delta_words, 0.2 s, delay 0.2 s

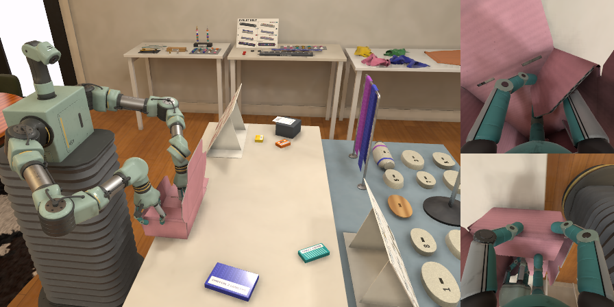R -297 860 1073, 13 98 15, -79 2 62, 61, tips 0 -35 147, 30 17 147, -39 25 140. L -194 926 1260, 10 99 -4, 99 -10 -4, 0, tips 0 5 146, 11 -2 145, -6 -4 145. Base. Camera 942, -1 48 87, 100 2 0

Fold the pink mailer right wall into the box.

R right 2 down 3 tipnear 2 tipright 2 close 19t500505499i496498500m509492506 L right 2 down 3 near 1 tipaway 0t500489494i486504494m512507492 B500500500
